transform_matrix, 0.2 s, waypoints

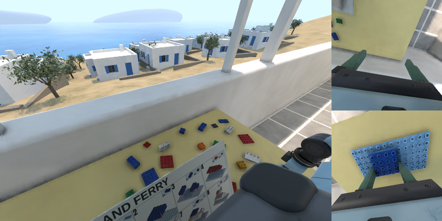R 161 -619 27, 2 0 -100, 3 100 0, 62. L 463 370 398, 1 0 -100, 0 100 0, 110. Base. Head -31 37. Camera 199 -42 575, 69 -41 -60, -51 -86 0
right matrix: -0.999 0.030 0.019 0.161 0.030 1.000 0.001 -0.619 -0.019 0.001 -1.000 0.027; gripper: 0.062
left matrix: -1.000 0.000 0.010 0.463 0.000 1.000 -0.002 0.370 -0.010 -0.002 -1.000 0.398; gripper: 0.110
base: 0.000 0.000 0.000
head: -0.541 0.642

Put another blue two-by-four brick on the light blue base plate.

right matrix: -0.999 0.030 0.029 0.161 0.030 1.000 -0.001 -0.620 -0.029 0.000 -1.000 0.018; gripper: 0.052
left matrix: -1.000 0.000 0.009 0.463 0.000 1.000 0.000 0.368 -0.009 0.000 -1.000 0.399
head: -0.540 0.642
